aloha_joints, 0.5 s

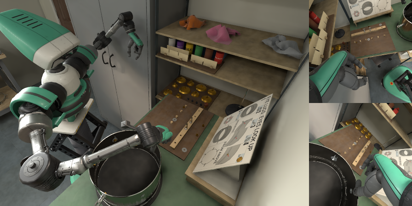R joints 91 58 -76 85 112 -74 -42, 525 -233 207, 0 -1 -100, 38 92 -1, 21, tips 17 22 107, 17 71 108, 6 44 74, -10 40 66, -22 39 59. L joints 68 86 -25 119 112 -99 33, 321 298 335, -29 -20 -94, -94 22 25, 17, tips 15 -25 124, 15 -70 125, 7 -43 74, -10 -40 66, -21 -39 59. Torso joints 346. Base. Camera 555 -650 833, -8 73 -68, 99 11 0
[1.183, 1.509, -0.442, 2.076, 1.955, -1.731, 0.568, 0.17, 0.015, -0.025, 0.124, 0.015, -0.070, 0.125, 0.007, -0.043, 0.074, -0.010, -0.040, 0.066, -0.021, -0.039, 0.059, 1.586, 1.013, -1.335, 1.484, 1.959, -1.297, -0.727, 0.22, 0.017, 0.022, 0.107, 0.017, 0.071, 0.108, 0.006, 0.044, 0.074, -0.010, 0.040, 0.066, -0.022, 0.039, 0.059, 0.346, 0.000, 0.000, 0.000]

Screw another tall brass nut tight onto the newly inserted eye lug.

[1.183, 1.507, -0.443, 2.073, 1.952, -1.732, 0.566, 0.18, 0.016, -0.025, 0.124, 0.015, -0.070, 0.125, 0.007, -0.043, 0.073, -0.010, -0.041, 0.065, -0.021, -0.039, 0.059, 1.587, 1.011, -1.336, 1.481, 1.958, -1.297, -0.727, 0.22, 0.016, 0.022, 0.107, 0.017, 0.072, 0.108, 0.006, 0.044, 0.074, -0.010, 0.040, 0.066, -0.021, 0.039, 0.059, 0.346, -0.005, 0.009, 0.105]
